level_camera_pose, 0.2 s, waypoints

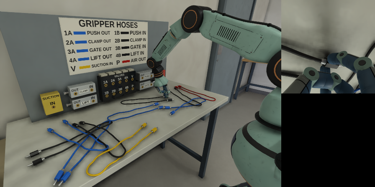R 164 395 932, 32 95 5, 93 -32 16, 18, tips 0 28 103, 11 1 143, -12 1 143. Base. Camera 413, 0 37 93, 100 1 0
R541599483532595505593468516018t500500500i500500500m500500500 B500500500

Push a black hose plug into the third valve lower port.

R542592483532595505593468516015t500500499i478498487m520498488
